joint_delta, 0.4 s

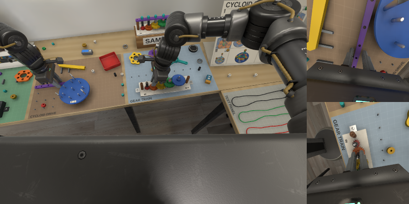R joints 83 11 -101 93 -63 -4 72, 483 -5 58, -4 25 -97, 99 15 0, 12. L joints 90 53 -123 81 -57 5 39, 511 491 15, 0 0 -100, -99 -16 0, 27. Torso joints 777. Base. Camera 111 0 630, 42 0 -91, -1 -100 0

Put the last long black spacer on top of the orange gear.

R497499498496502498497489 L496498500496503500499500 B500500500
